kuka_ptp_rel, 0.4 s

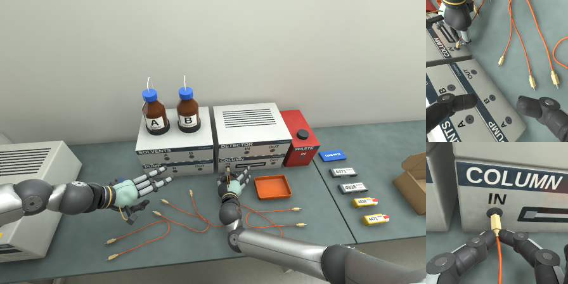R joints 19 18 -75 75 58 -36 115, 601 -122 44, 91 -14 -39, -6 -97 22, 0, tips 0 -9 144, 23 89 140, 0 8 146, -23 86 141. L joints 70 70 -104 123 -22 -9 65, 458 161 182, 34 -59 -73, -36 63 -68, 39, tips 0 30 129, 23 -100 131, 0 -28 131, -23 -101 131. Torso joints 854. Base. Camera 130 -6 799, 66 -6 -75, -10 -100 0

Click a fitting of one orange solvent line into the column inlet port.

R: PTP_REL {A1 1.03, A2 -0.64, A3 1.20, A4 -1.46, A5 -2.18, A6 -0.02, A7 0.80}
R: SET_thumb({thumb_x 0.0, thumb_y 8.4, thumb_z -5.3})
R: SET_index({index_x 0.0, index_y -2.4, index_z 1.7})
R: SET_middle({middle_x 0.0, middle_y -11.5, middle_z -9.7})
R: SET_ring({ring_x 0.0, ring_y -5.5, ring_z 2.7})
L: PTP_REL {A1 0.03, A2 -0.22, A3 0.02, A4 -0.38, A5 -0.07, A6 0.22, A7 0.09}
SET_base({forward -0.3, left 0.0, turn_left -0.02})
